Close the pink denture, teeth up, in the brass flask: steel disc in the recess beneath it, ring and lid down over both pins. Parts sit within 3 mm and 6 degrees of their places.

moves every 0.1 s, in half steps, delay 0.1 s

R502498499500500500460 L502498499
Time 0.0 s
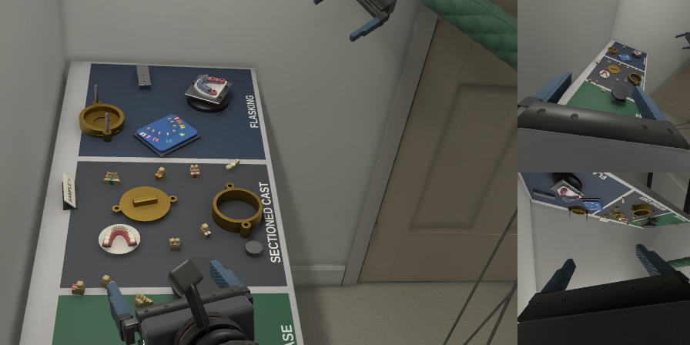C540 R559677591424535446564528428110e706690559 L489655384463536586592502539110e626680317

R499500489504496501460
R495504474510492501460
R490508460515488500466
R490512452519486499500
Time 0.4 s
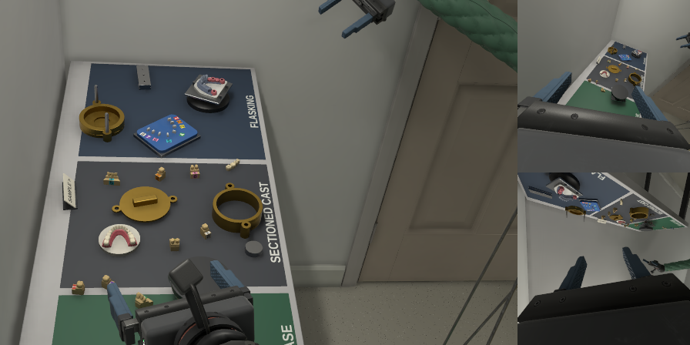C540 R558679585427539444568532434050e706690560 L489655384463536586592502539110e626680317

R488514445521482499500
R484516438525480500500
R481518433527478501500
R482518427527476499500
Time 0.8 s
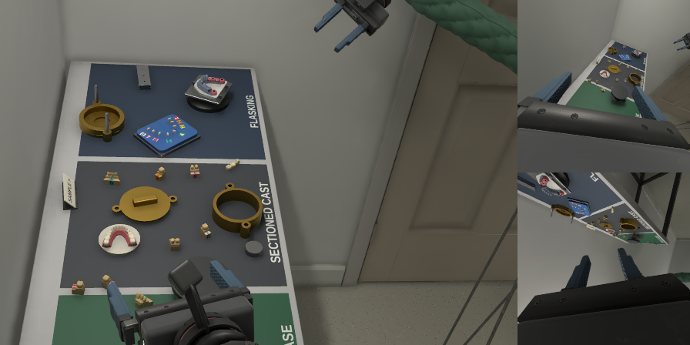C540 R554683572435549442576543452050e705688565 L489655384463536586592502539110e626680317

R482518427527476499500e474498528
R482518429529476502500
R481518431529478502500
R482518429529478500500
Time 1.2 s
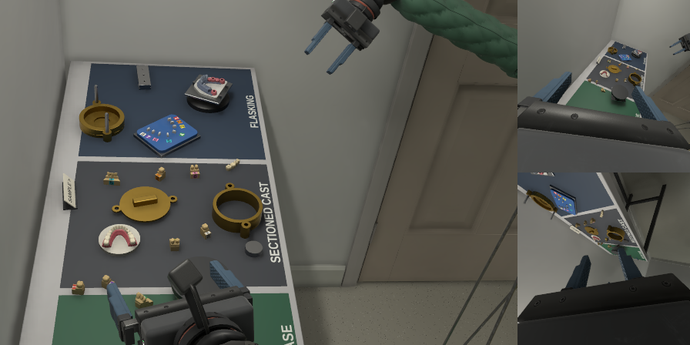C540 R550688556445561443582552476050e700687570 L489655384463536586592502539110e626680317

R481520431527476499500
R481518431527476499500
R481518433527478499500
R481518433527478499500
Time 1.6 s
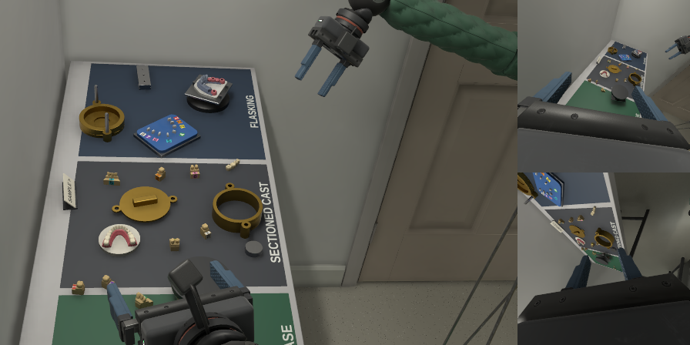C540 R545693541455573449585553502050e691686578 L489655384463536586592502539110e626680317

R481518431527476501500
R481518431529476502500
R481516433529476500500
R480516435527478499500
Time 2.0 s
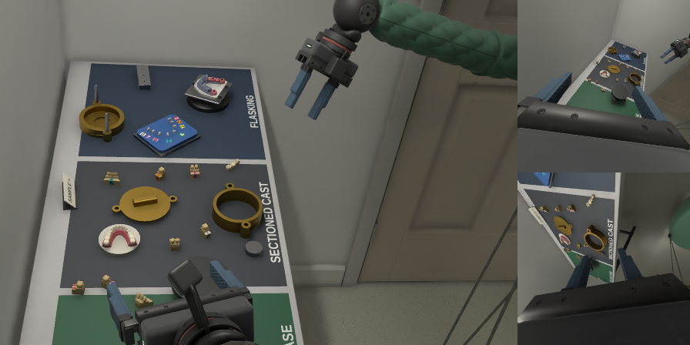C540 R541697526463583458582550529050e677687584 L489655384463536586592502539110e626680317

R479518432527476499500
R479518432527476499500
R480514435527478501500
R480514435527478501500
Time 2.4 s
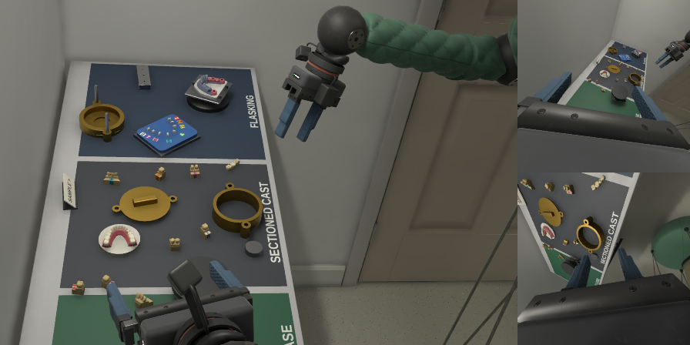C540 R535702511469591471574542552050e659688585 L489655384463536586592502539110e626680317

R480516435527476499500
R478516434527476499500
R480516437527478501500
R478514434527478501500
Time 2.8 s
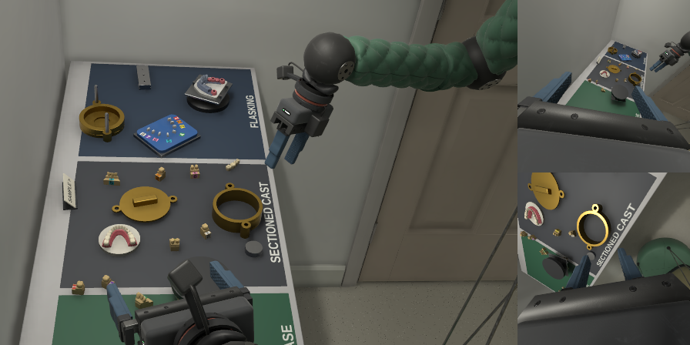C540 R531706496473595486563528572050e639690580 L489655384463536586592502539110e626680317

R478514434527476499500
R478514434527476499500
R478524434527476499500
R479534438527478501500
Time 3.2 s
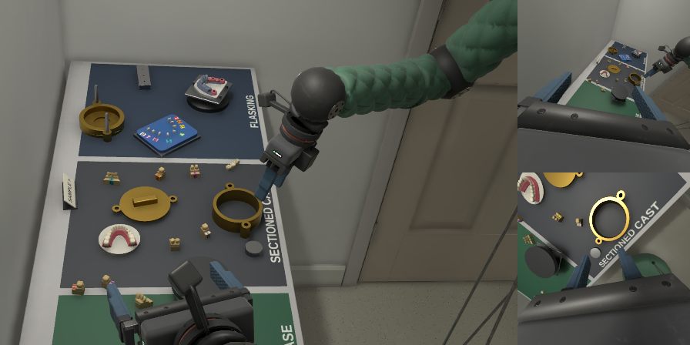C540 R525711482474597502549511587050e621692571 L489655384463536586592502539110e627680317

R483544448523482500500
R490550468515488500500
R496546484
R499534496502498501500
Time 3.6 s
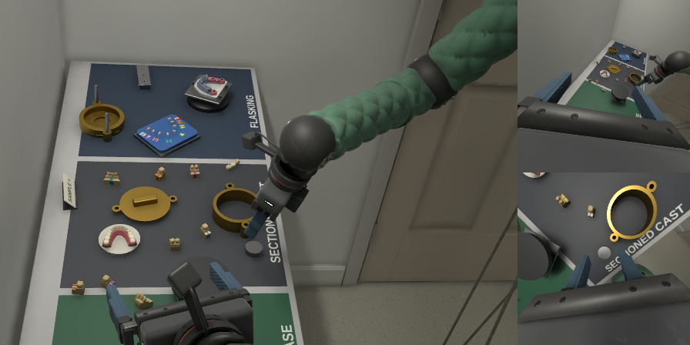C540 R522722473473596512540500592050e615693564 L489656384463535586592502539110e627680317

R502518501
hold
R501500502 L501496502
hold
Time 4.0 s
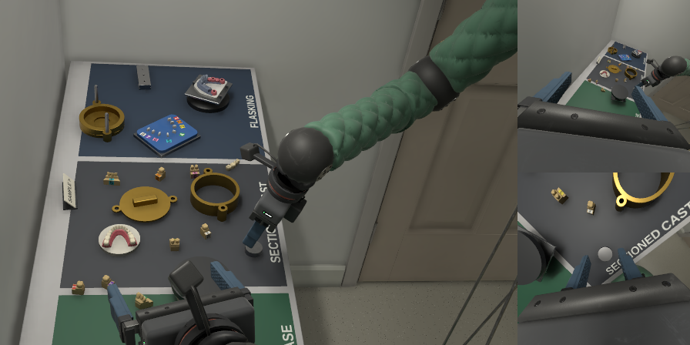C540 R522724473473596512540499592050e615693563 L489655384463536586592502539110e627680317

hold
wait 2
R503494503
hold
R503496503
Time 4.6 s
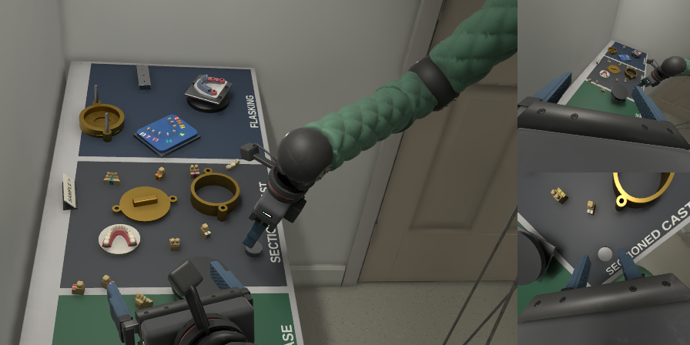C540 R522724473473596512540499592050e615693563 L489655384463535586592502539110e627680317

hold
hold
R499512502
R499526502
R501532502498498501500e500500500
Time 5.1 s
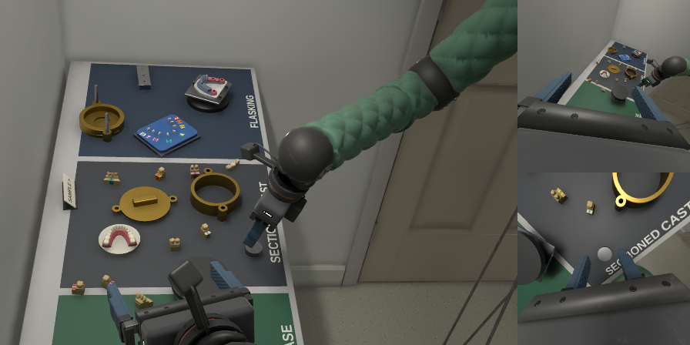C540 R522726473473596512540499592050e616694563 L489655384463535586592502539110e627680317

R501534502e499500502
R501528504
R501518502
R502506501
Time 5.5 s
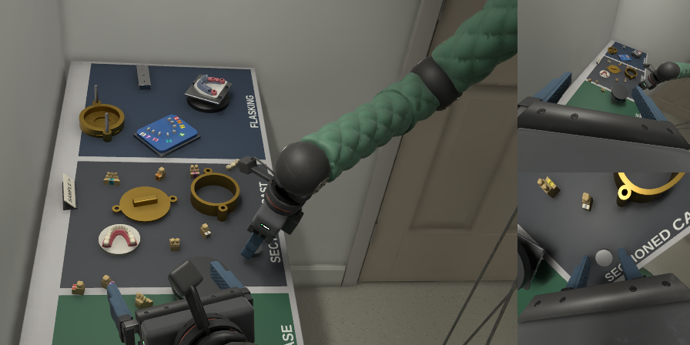C540 R522733473473596511539500592050e617694564 L489655384463536586592502539110e627680317

hold
R501498502
R501498502500500500473
hold
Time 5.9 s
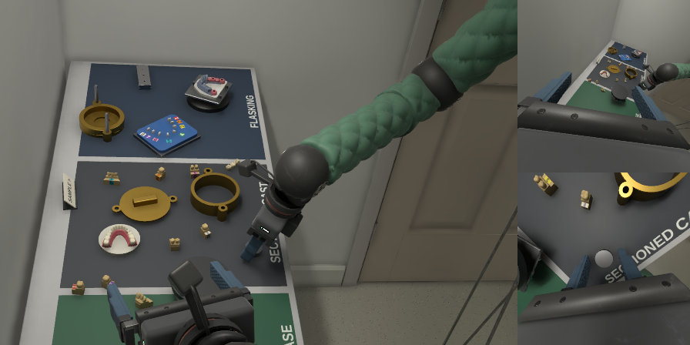C540 R522734473473596511539500592046e618694564 L489655384463535586592502539110e627680317

hold
hold
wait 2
R501478502500500500490
R501456502
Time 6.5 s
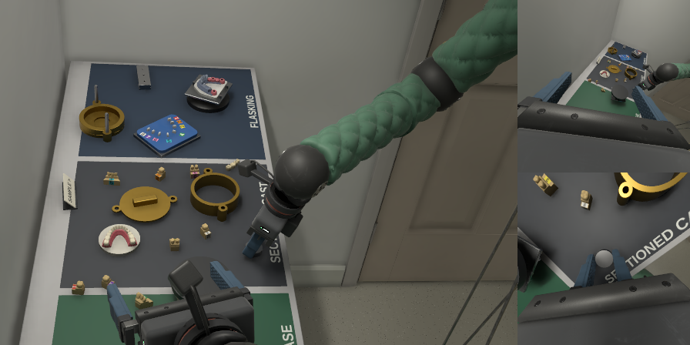C540 R522733473473596511539500592031e617694564 L489655384463535586592502539110e627680317

R499434502
R496418507
R482412522e461482508
R464420542e454474519
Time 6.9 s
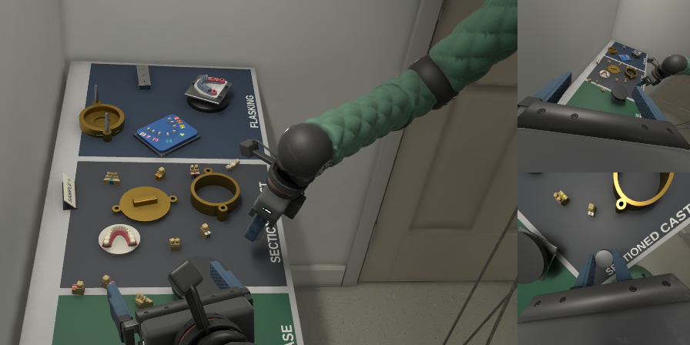C540 R521718474473596511539500592031e612692565 L489655384463535586592502539110e627680317

R445446564e460470526
R432474575e467472530
R426490582e471472531
R427494580e472472528
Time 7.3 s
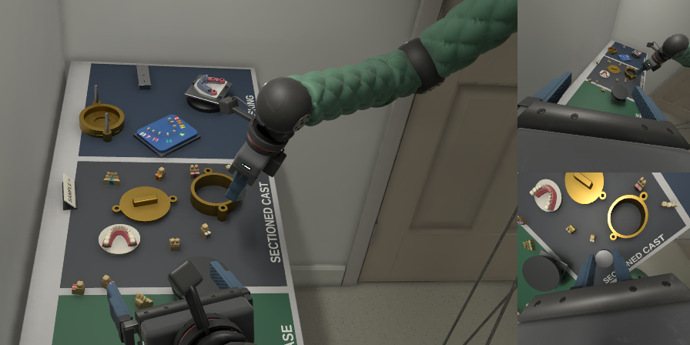C540 R508709488473596511539500592031e606685573 L489655384463536586592502539110e627680317

R429496580e472472526
R429496578e471472521
R427496580e470472519
R429496580e469474516
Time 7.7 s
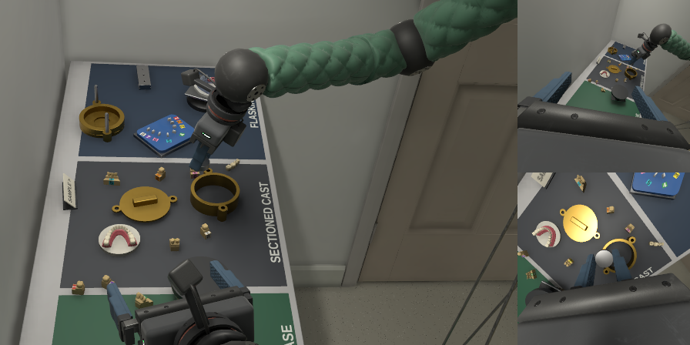C540 R491709505473596511539500592031e601679579 L489655384463536586592502539110e627680317

R429496580e465474513
R427496580
R427496580
R429496578
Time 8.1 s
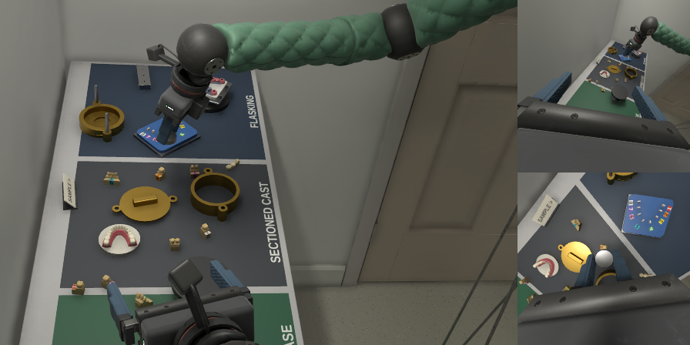C540 R474709523473596511539500592031e595673583 L489655384463536586592502539110e627680317

R429494578
R429494578
R427494578
R430498576
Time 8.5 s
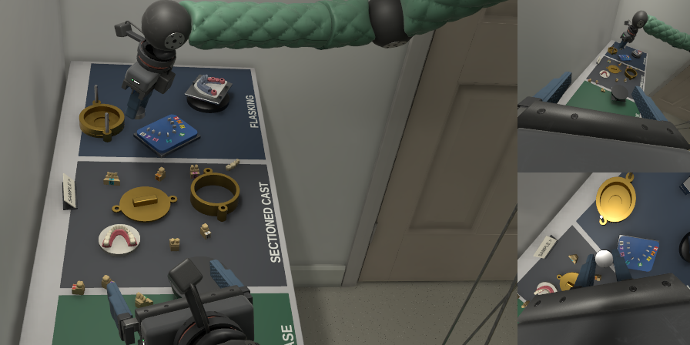C540 R457709540473596511539500592031e587667584 L489655384463536586592502539110e627680317

R430504576
R436516568
R453546550
R477574525e473502468
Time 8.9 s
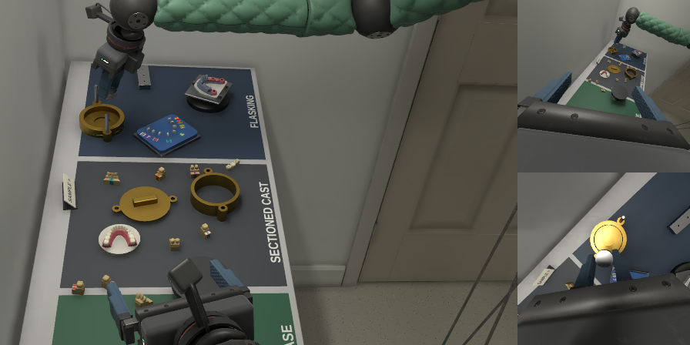C540 R441712556473596511539501592031e579663581 L489655384463536586592502539110e627680317

R494574507
R502558501
R505538497
R505520497
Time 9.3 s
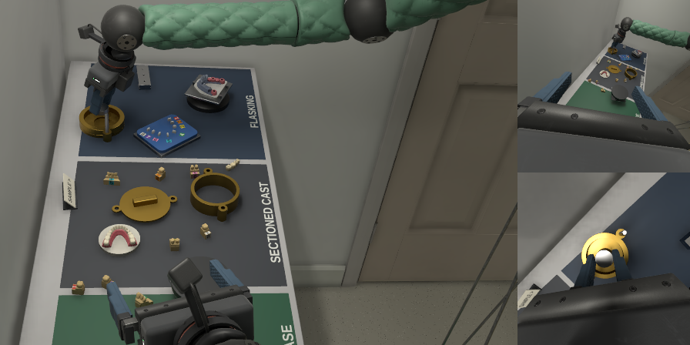C540 R439728558473596511539500592031e579666577 L489655385463536586592502539110e627680317

R503506497
R502502499
hold
hold
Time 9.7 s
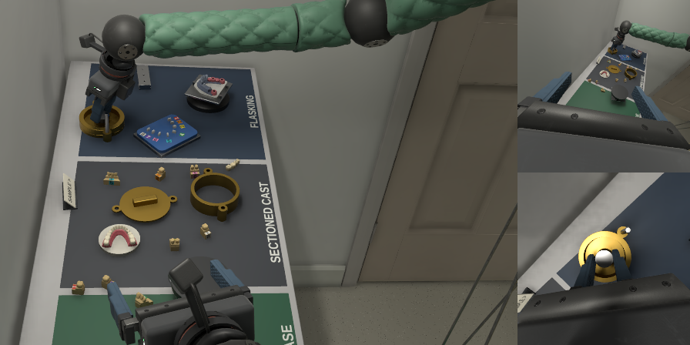C540 R440730558473596511539500592031e579666577 L489655384463536586592502539110e627680317

hold
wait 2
R503494495
hold
hold
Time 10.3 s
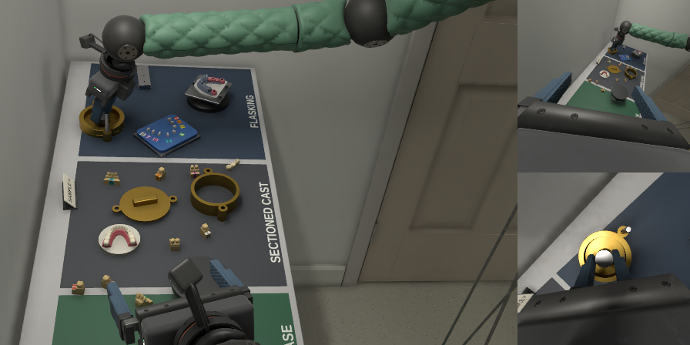C540 R440730558473596511539500592031e579666577 L489655384463536586592502539110e627680317

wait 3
R502500499
R502504499
R504508501
R504508501
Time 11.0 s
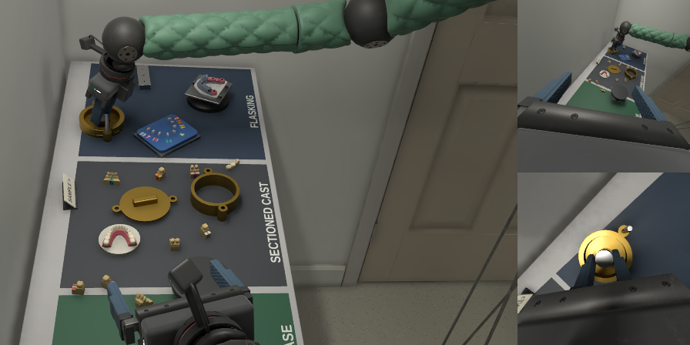C540 R440731558473596511539500592031e579667576 L489655384463536586592502539110e627680317

R502506499
R502506499
hold
R502496499
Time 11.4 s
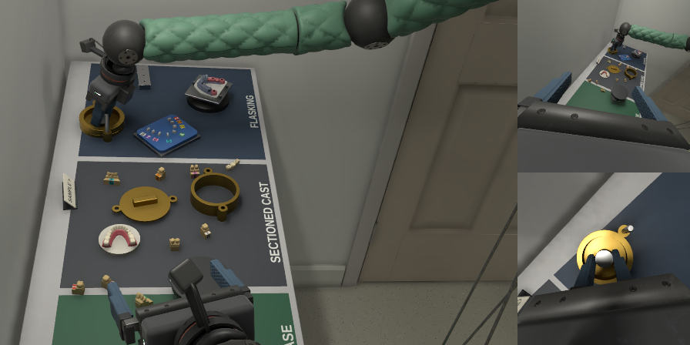C540 R440733558473596511539500592031e579667576 L490655384463536586592502539110e627680317

hold
hold
hold
hold
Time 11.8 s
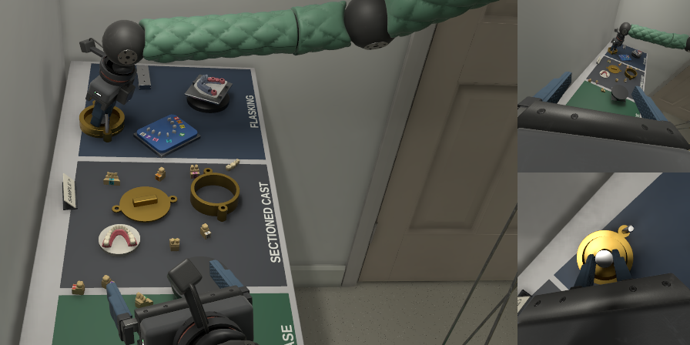C540 R440733558473596511539500592031e579667576 L489655385463536586592502539110e627680317

hold
R502494499500500500510
R502494499500500500509
hold
hold
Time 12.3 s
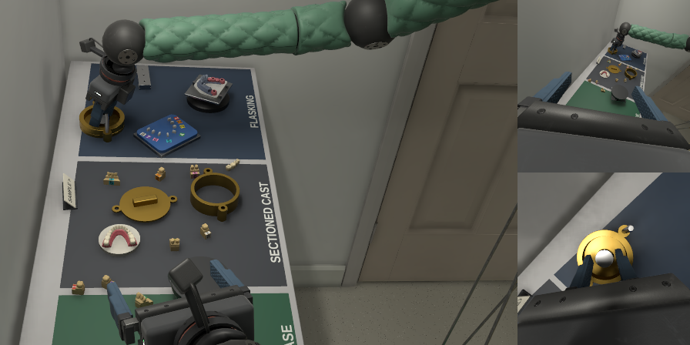C540 R440732558473596511539500592040e579667576 L489655384463536586592502539110e627680317

hold
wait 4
R502478499
R502458499
R502438501
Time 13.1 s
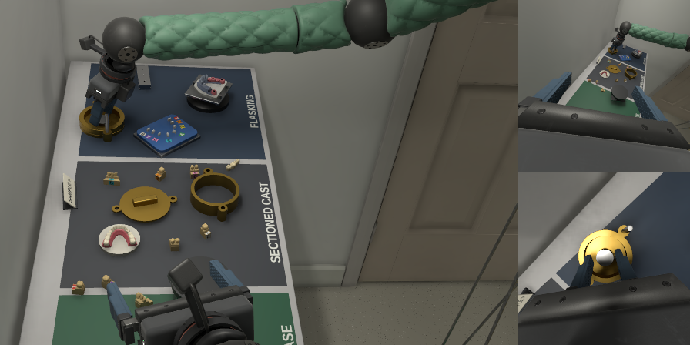C540 R440728558473596511539500592040e579666577 L489655384463536586592502539110e627680317

R503424495500502500500
R509424473500504500500
R515436444500506500500
R521462421500508500500
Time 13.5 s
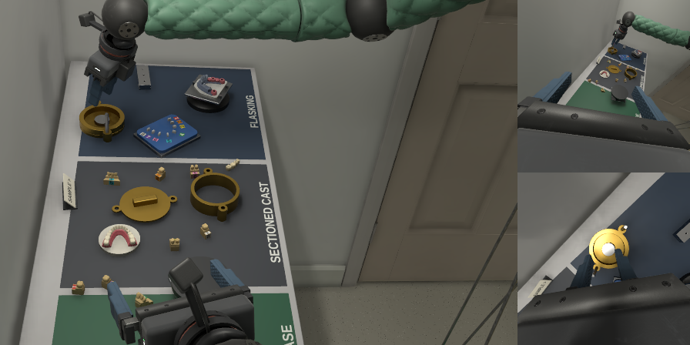C540 R441714552473596512541501591040e579665579 L489655385463536586592502539110e627680317

R523484407502510501540
R525496401502512501540e486520453
R525498401501512502540
R527498400501512502533
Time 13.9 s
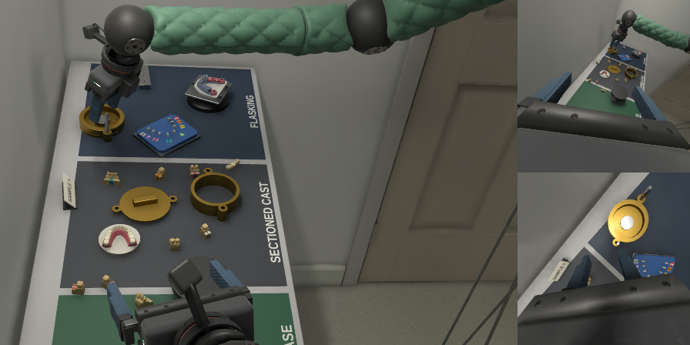C540 R446712531473595515549500587070e579670571 L489655384463536586592502539110e627680317

R528496404499512502500
R527496402499510502500
R527498402502510501500
R527498400502512501500
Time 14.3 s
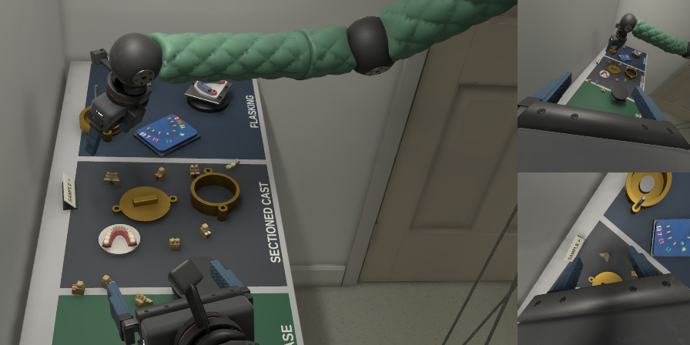C540 R452712509473595518556500583081e578675559 L489655384463536586592502539110e627680317

R525498401499512502500e481514433
R524498403499512502500e480512435
R526498405502510501500
R525510409502510501500
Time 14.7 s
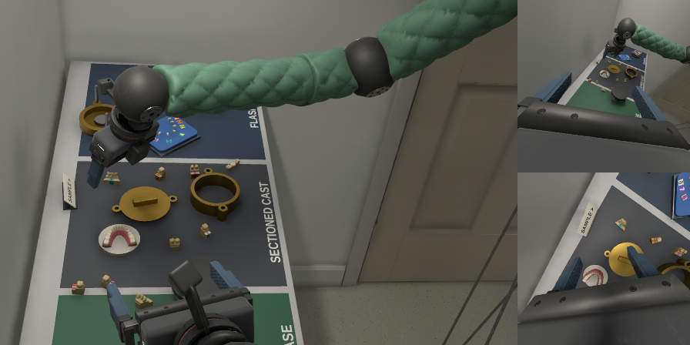C540 R458712487474594521564500577081e576680546 L489655384463536586592502539110e627680317

R522522419499510502500
R517538445499506502500
R510548470500504500500
R508542488500502500500
